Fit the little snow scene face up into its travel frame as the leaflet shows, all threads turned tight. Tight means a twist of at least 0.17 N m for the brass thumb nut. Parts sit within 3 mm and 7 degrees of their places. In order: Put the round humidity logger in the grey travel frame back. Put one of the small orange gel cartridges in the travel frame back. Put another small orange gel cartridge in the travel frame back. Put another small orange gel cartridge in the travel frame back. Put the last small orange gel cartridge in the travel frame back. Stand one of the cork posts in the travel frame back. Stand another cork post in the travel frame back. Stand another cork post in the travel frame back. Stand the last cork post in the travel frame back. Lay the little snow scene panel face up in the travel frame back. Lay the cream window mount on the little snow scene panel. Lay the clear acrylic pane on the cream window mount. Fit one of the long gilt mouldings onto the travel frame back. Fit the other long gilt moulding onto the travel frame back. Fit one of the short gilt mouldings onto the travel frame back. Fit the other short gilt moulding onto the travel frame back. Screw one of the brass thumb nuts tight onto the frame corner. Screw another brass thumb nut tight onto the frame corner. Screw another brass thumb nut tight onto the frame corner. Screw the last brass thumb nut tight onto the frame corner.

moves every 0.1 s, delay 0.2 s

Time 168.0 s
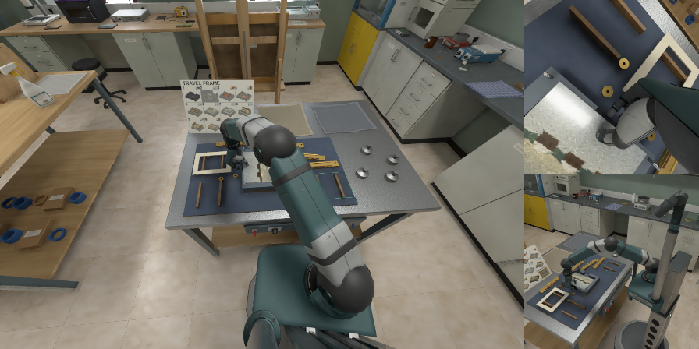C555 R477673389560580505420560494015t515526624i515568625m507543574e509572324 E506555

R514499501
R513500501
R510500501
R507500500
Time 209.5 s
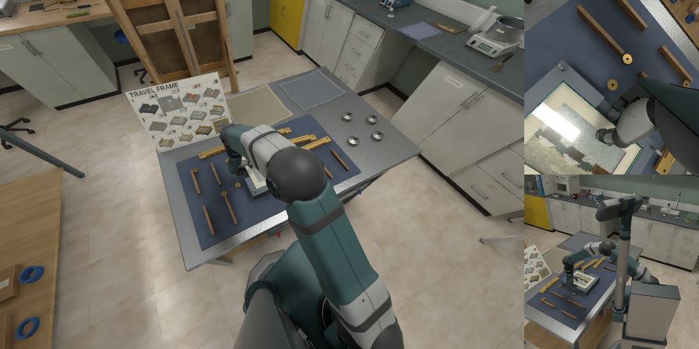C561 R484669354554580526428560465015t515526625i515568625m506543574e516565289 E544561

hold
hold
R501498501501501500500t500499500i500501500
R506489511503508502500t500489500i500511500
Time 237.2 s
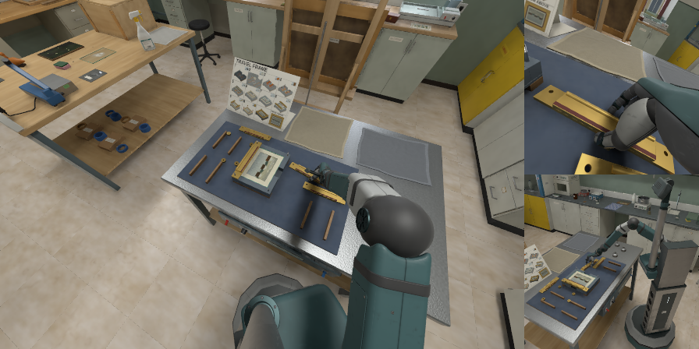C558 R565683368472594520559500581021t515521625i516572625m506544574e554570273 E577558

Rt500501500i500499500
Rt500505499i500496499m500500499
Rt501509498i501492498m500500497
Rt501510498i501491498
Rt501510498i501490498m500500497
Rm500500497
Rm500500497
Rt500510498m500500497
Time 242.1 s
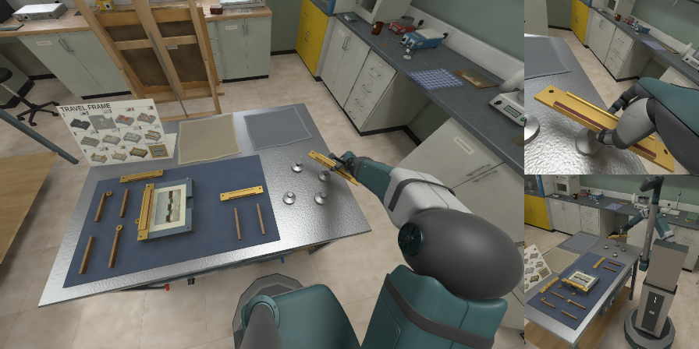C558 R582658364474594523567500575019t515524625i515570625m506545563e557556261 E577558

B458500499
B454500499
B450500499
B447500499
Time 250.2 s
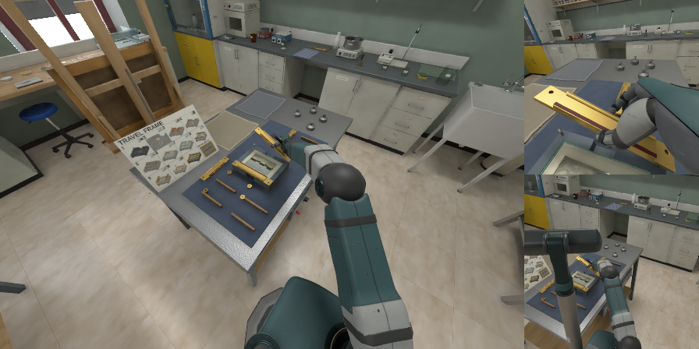C551 R518655433442569543559500581019t515523625i515570625m506545563e544578309 E536551

R495515503501500501500
R496514503501500501500m500500501
R496515502501500501500t501507499
R497516502501500501500
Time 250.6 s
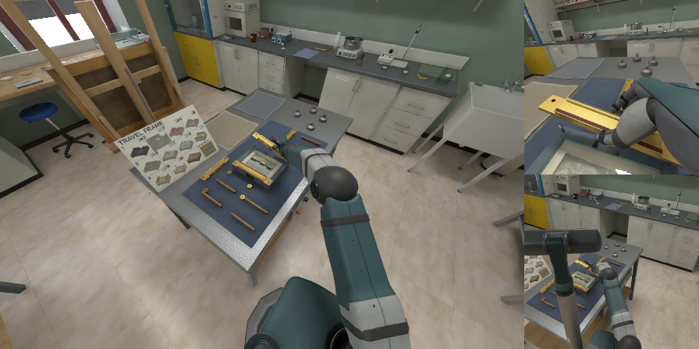C551 R515662434441567544559500581019t515524625i515570625m506545564e543583311 E536551

R498514502
R499509500
R500503500
hold
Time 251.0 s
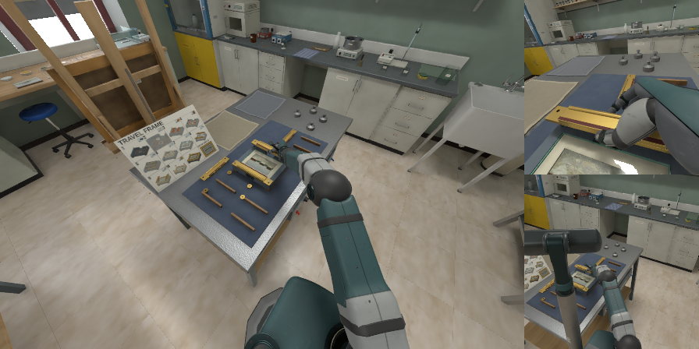C551 R514666435440567544559499581019t515523625i515570625m506545565e542587313 E536551

R500500500
R500496499
R500492498
R497490496501500501500
R495491493501500502500
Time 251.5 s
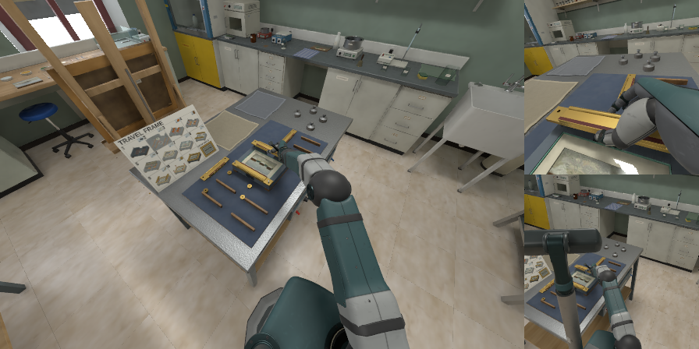C551 R514666435440567544559499581019t515523625i516570625m506545565e542586312 E536551

R496495494
hold
hold
hold
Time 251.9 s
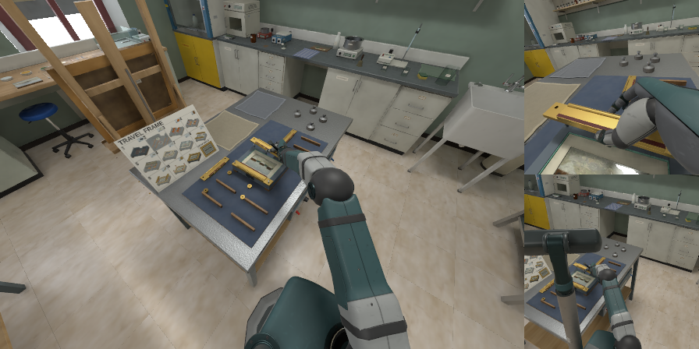C551 R513663433439565545559500581019t515523625i516570625m506545565e541583311 E536551

R501498499500501501500t501510498i501490498
R502497499t501511498i501489498m500500499
Rt501512497
R501500500i501489498
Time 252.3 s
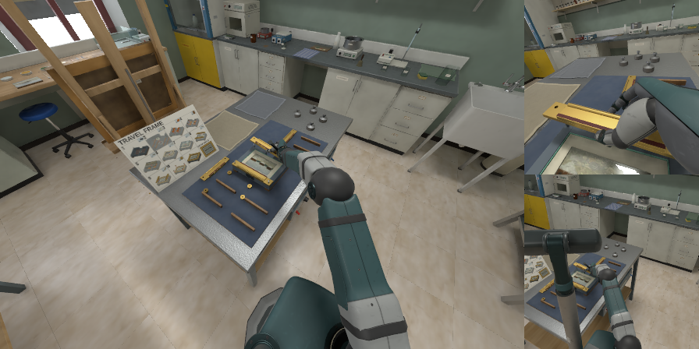C551 R513662433439565545560500580019t515524625i515570625m506545564e542583311 E536551

R501502500m500500499
R500503500
R500504500
R500506500
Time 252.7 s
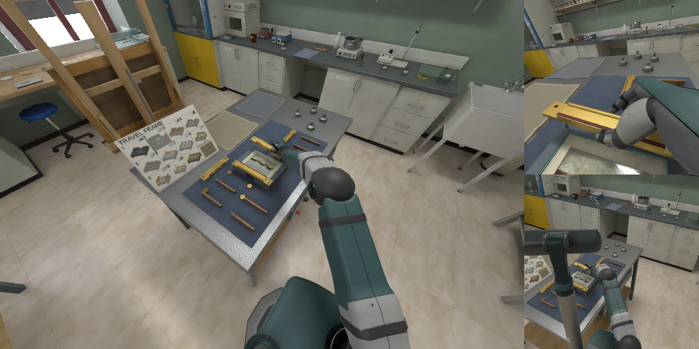C551 R513663433439565545560500580018t515524624i515570626m506545563e542583311 E536551

R500507500
R499506500
R499506500
R500507500
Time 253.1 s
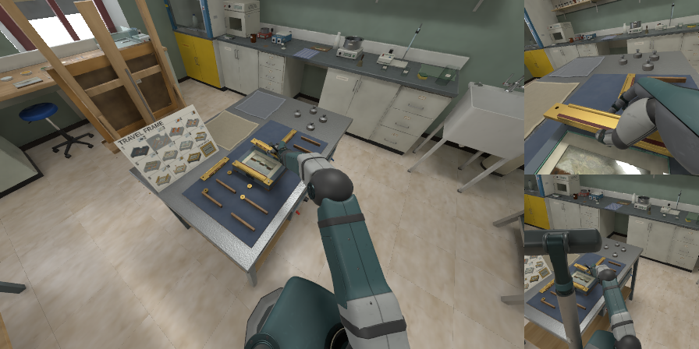C551 R513666433439565545559500580018t515524624i515570626m506545563e541585312 E536551

hold
R500501500
R500499500500500501500
hold
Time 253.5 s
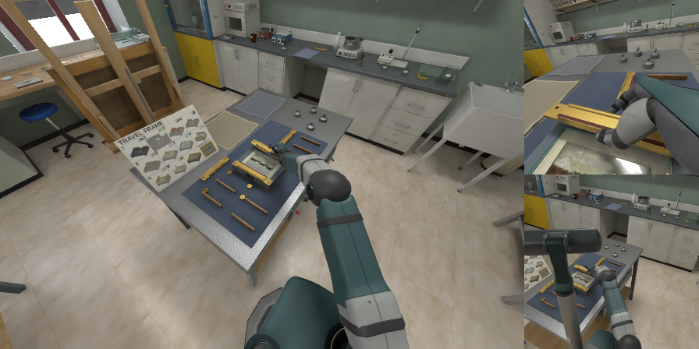C551 R513668433439565545560500580018t515524624i515570626m506545563e541586313 E536551

R500499500500500500500
hold
R499500500503500501500
R499501499505501503500
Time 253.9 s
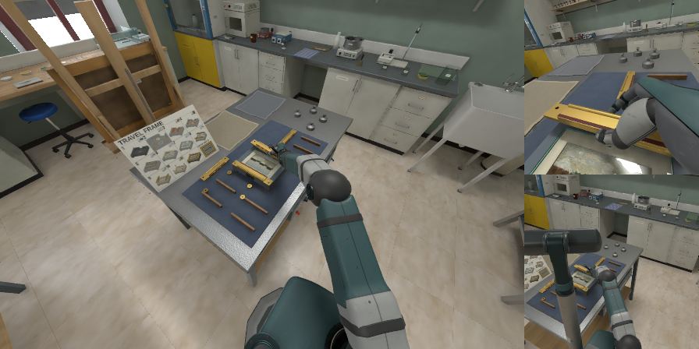C551 R513667433438564546560500580018t515524624i515570626m506545563e541586312 E536551

R499503499504501502500
R499504500502500501500
R499504500
R500504500
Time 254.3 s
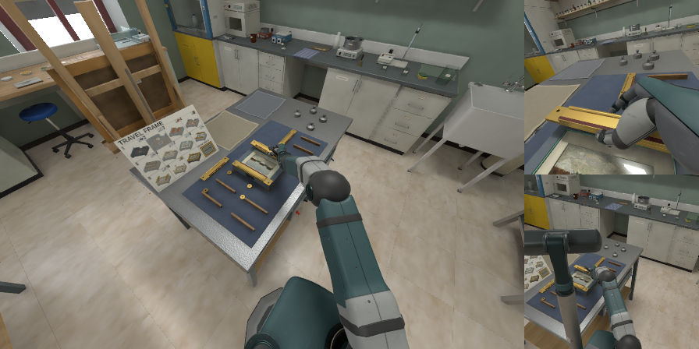C551 R513669433437560549560498580018t515524624i515570626m506545563e541588313 E536551

R500505500
R500505500
hold
hold
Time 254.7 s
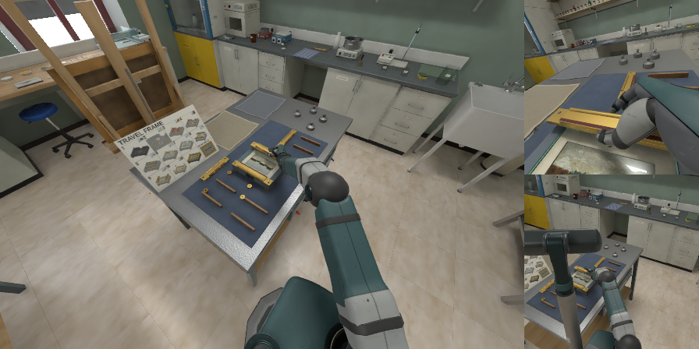C551 R513671433437561549560498580018t515524624i515570626m506545563e541589313 E536551

hold
R500500501
R500501502500501501500
R499502501
hold
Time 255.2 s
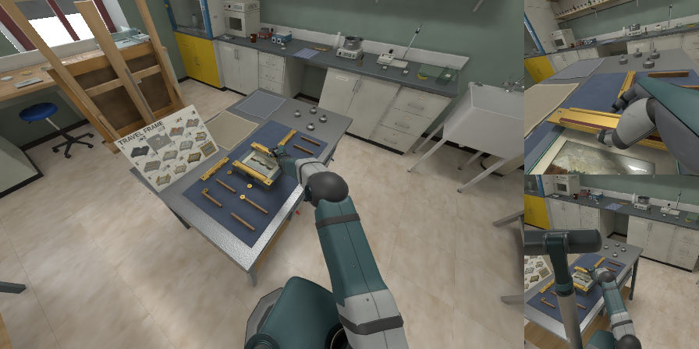C551 R513671433437560549561499579018t515524624i515570626m506545563e541590314 E536551

R498503500500500500500
R499503499
R499504500
R500503501
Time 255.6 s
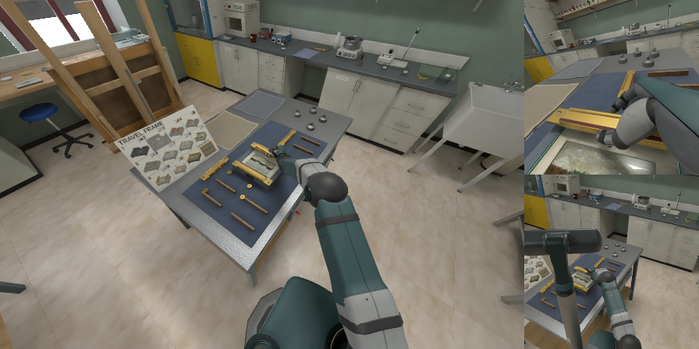C551 R513672433437560549561499579018t514524624i515570626m506545563e541590314 E536551

hold
R500502501
R500504501
R500505500
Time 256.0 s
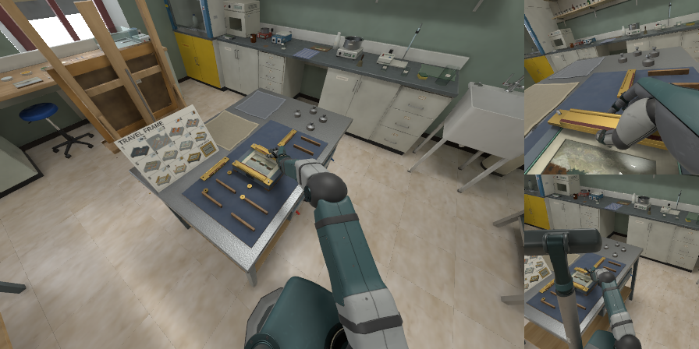C551 R513673433437560549561499579018t514524624i515570626m506545563e541591314 E536551

hold
Rt502509499i501491498
Rt501503500i501497500
R499503500t500499500i500501500
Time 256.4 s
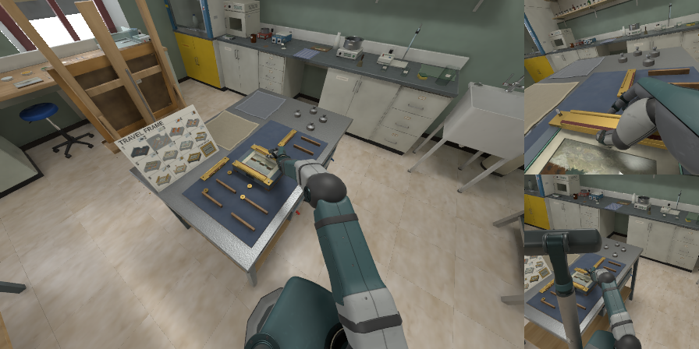C551 R513673433437560549561498580019t514523625i515570626m506545563e541591314 E536551

Rt500497500i500503500
Rt500496500i500505500
Rt501494500i500507500m500499505
Rt501496500i500504500
Rm500499511
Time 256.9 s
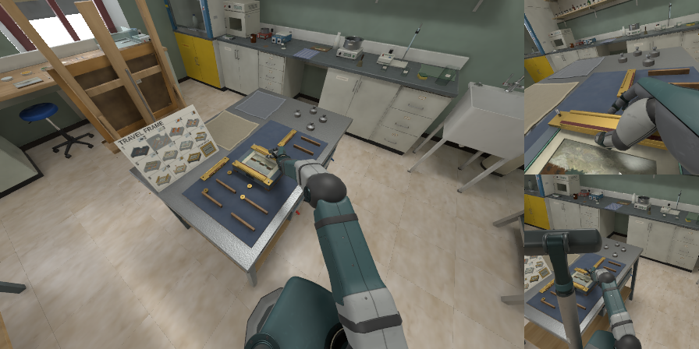C551 R513673434437560549561498579025t514519625i515574626m506545563e541592314 E536551

Rm500500509
Rm500501508
Rm500501508
Rm500502508
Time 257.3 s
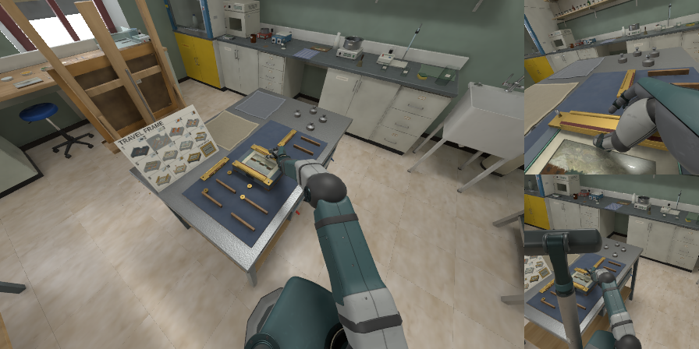C551 R513673434437560550561498579028t515516625i515577626m506543572e541591314 E536551

Rm500503507
R498506500m499503506
Rt500501500
R498505500m499502504
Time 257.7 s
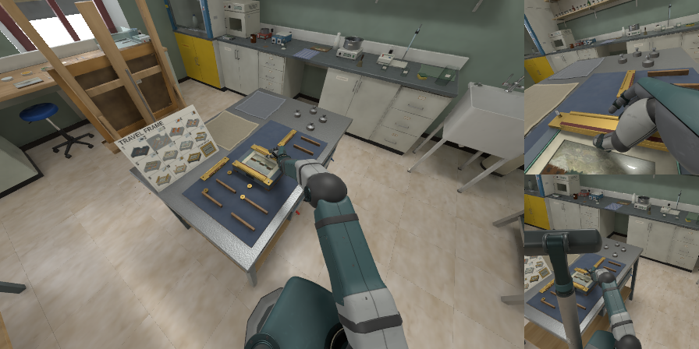C551 R513672434437560550561498579029t515516625i515577626m506543577e541591315 E536551

R497499500
R498491499
R501479494
R508471485500501500500m500500498
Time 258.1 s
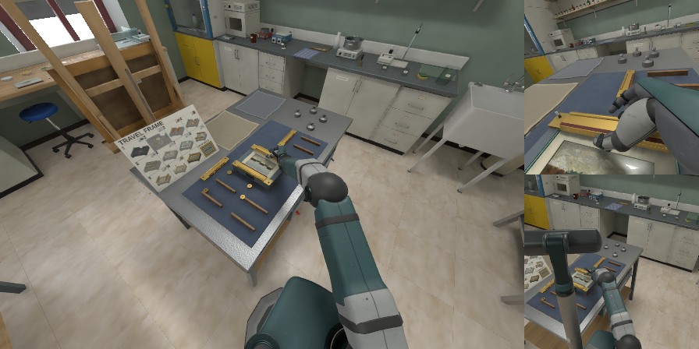C551 R513670433437560549561499579029t515517625i515577626m506545580e541589313 E536551

R518479473500502500500
R526492464500503500500m500499497
R530499460500504500500
R531499459500504500500m500499498
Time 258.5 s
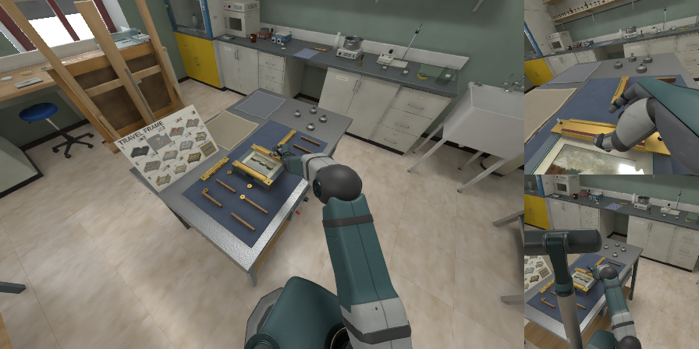C551 R521663423439560551563498578029t515517625i515577626m506545578e544575308 E536551

R530499458500504500500m500500498
R530500458499505500500m500500498
R531500459499505500500
R531500458500505500500
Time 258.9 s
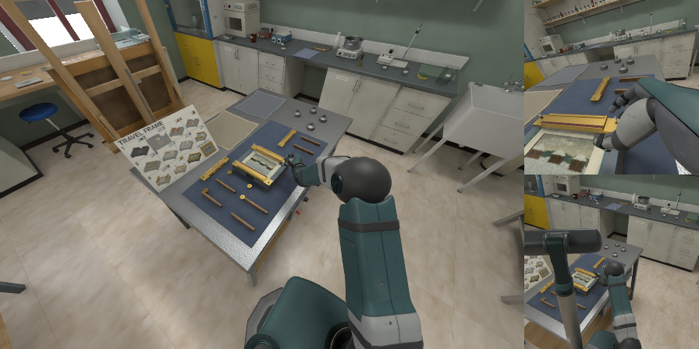C551 R534662405442560555568498573029t515517625i515577626m506544575e549564301 E536551

R531500458500505500500
R531500458499506500500
R531499459499506500500
R528499462500506500500
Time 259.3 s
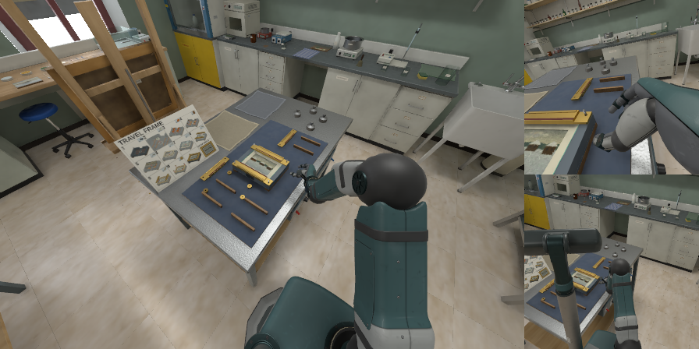C551 R549662385447560560574499567029t515517625i515577626m506544575e555555295 E536551

R518500476
R507501492
hold
hold
